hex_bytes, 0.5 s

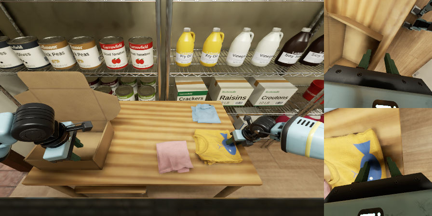R 389 610 359, -10 97 22, 99 10 2, 49. L -311 436 220, -5 99 14, 20 15 -97, 39. Base. Head 0 44. Camera 1439, 0 69 72, 100 0 0

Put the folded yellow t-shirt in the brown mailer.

7F18088428008008008E5800800800800800800A57800800800800800
